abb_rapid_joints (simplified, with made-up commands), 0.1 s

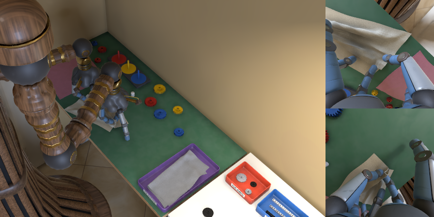R joints -75 0 28 95 -1 -95 -138, 397 87 817, 1 -1 -100, -100 -8 -1, 0, tips 0 2 176, 115 0 177, 0 21 176, -116 0 177. L joints 2 -26 2 118 1 -92 4, 332 264 820, 0 0 -100, -99 -13 0, 30, tips 0 25 179, 146 0 157, 0 -25 179, -146 0 158. Torso joints 575. Base. Camera 47 -1104 2297, 29 59 -75, 91 -41 3
T_ROB_R: MoveAbsJ [-74.8,-0.3,28.3,95.3,-0.6,-94.9,-138.1], v10, fine, tool0;
T_ROB_R: g_MoveTo 0.0;
T_ROB_R: Set_thumb [0.0,1.6,175.7];
T_ROB_R: Set_index [115.1,0.0,177.2];
T_ROB_R: Set_middle [0.4,21.0,176.4];
T_ROB_R: Set_ring [-116.0,0.0,177.1];
T_ROB_L: MoveAbsJ [1.9,-26.4,1.8,118.0,0.6,-91.6,3.8], v10, fine, tool0;
T_ROB_L: g_MoveTo 29.8;
T_ROB_L: Set_thumb [0.0,24.6,178.9];
T_ROB_L: Set_index [145.8,0.0,157.4];
T_ROB_L: Set_middle [0.1,-24.8,178.8];
T_ROB_L: Set_ring [-145.7,0.0,157.6];
Set_torso [574.7];
Set_base [0.0,0.0,0.0];

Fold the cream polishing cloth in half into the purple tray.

T_ROB_R: Set_thumb [0.0,8.1,171.3];
T_ROB_R: Set_index [115.9,0.0,177.2];
T_ROB_R: Set_middle [0.2,8.2,169.8];
T_ROB_R: Set_ring [-116.0,0.0,176.8];
T_ROB_L: MoveAbsJ [1.9,-26.8,1.6,117.6,0.6,-91.0,3.9], v40, fine, tool0;
T_ROB_L: g_MoveTo 30.1;
T_ROB_L: Set_index [145.5,0.0,158.1];
T_ROB_L: Set_middle [0.1,-24.9,178.8];
T_ROB_L: Set_ring [-146.0,0.0,157.4];
Set_base [-0.1,-0.1,0.0];
